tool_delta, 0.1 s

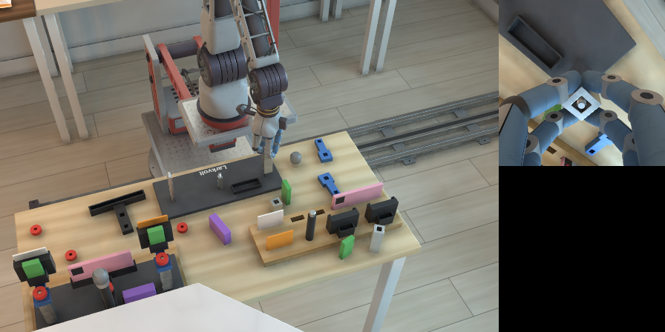R 50 1187 1141, 1 100 1, 40 -2 92, 0, tips 19 -7 146, 18 7 146, -18 7 146, -18 -8 146. Base. Camera 1311, 0 74 67, 100 0 0

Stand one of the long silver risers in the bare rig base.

R499500521500500500500t499511495i501482491m501483491r501517492 B500500500
